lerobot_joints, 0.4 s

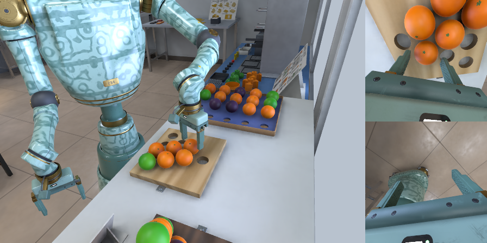R joints 5 -1 8 85 32 -105 25, 360 -283 767, 0 0 -100, 0 -100 0, 110. L joints 57 28 -74 82 90 -101 4, 474 158 910, 0 1 -100, -98 -20 0, 68. Torso joints 449. Base. Camera 1024 -159 1385, -75 39 -53, 49 87 -6
{"right_j1.pos": 4.6, "right_j2.pos": -0.8, "right_j3.pos": 8.4, "right_j4.pos": 85.4, "right_j5.pos": 32.3, "right_j6.pos": -105.5, "right_j7.pos": 25.0, "right_grip.pos": 100, "left_j1.pos": 57.0, "left_j2.pos": 27.9, "left_j3.pos": -74.3, "left_j4.pos": 81.9, "left_j5.pos": 90.2, "left_j6.pos": -100.7, "left_j7.pos": 3.9, "left_grip.pos": 62, "t1.pos": 449.5, "forward.pos": 0.0, "left.pos": 0.0, "turn_left.pos": 0.0}

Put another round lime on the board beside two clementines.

{"right_j1.pos": 4.6, "right_j2.pos": -0.8, "right_j3.pos": 8.4, "right_j4.pos": 85.4, "right_j5.pos": 32.3, "right_j6.pos": -105.5, "right_j7.pos": 25.0, "right_grip.pos": 100, "left_j1.pos": 58.9, "left_j2.pos": 42.2, "left_j3.pos": -74.2, "left_j4.pos": 102.0, "left_j5.pos": 98.0, "left_j6.pos": -106.1, "left_j7.pos": 25.3, "left_grip.pos": 62, "t1.pos": 449.5, "forward.pos": 0.1, "left.pos": -0.2, "turn_left.pos": 0.0}
